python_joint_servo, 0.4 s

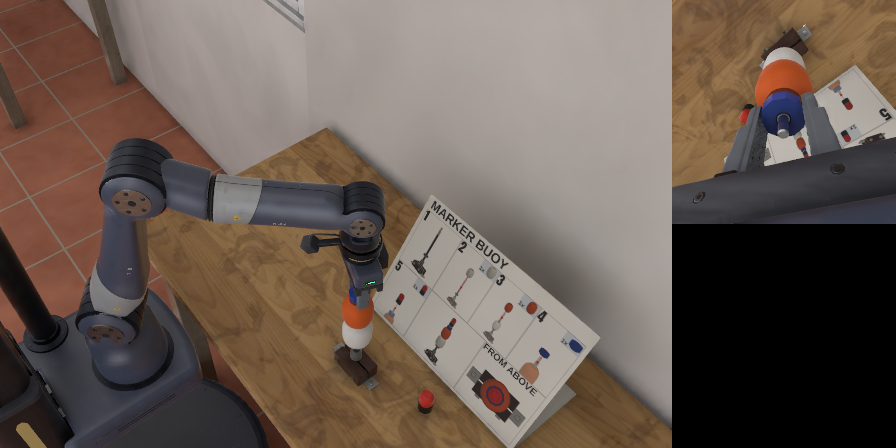R joints 39 24 72 0 84 164, 414 -285 267, 0 -1 -100, 39 92 -1, 33. Torso joints 415. Base. Camera -56 -819 1302, 40 51 -77, 79 -62 0
arm.servo_j([0.674, 0.421, 1.252, -0.007, 1.463, 2.870])
arm.gripper.move(0.033)
torso.move(0.415)
base.move(0.000, 0.000, 0.000)

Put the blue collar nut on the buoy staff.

arm.servo_j([0.673, 0.425, 1.257, -0.006, 1.463, 2.871])
arm.gripper.move(0.044)
